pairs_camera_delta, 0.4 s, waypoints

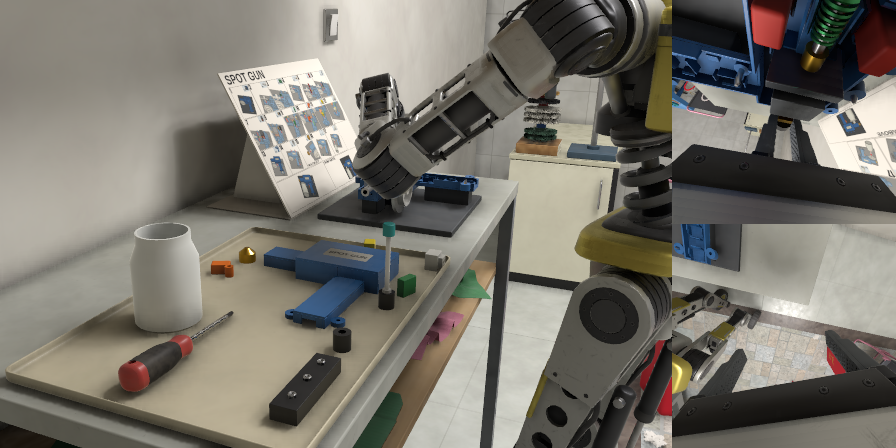R 435 -287 1428, -1 95 31, -4 -31 95, 110. L 135 -142 1409, 27 48 84, -92 -13 37, 19. Base. Camera 391, 1 -95 -31

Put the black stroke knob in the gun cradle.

L: position x=+0 y=+5 z=+2 rotation rx=-0.6 ry=-0.1 rz=+0.1 grip=-6 | base forward=+0 left=+0 turn_left=+0.0
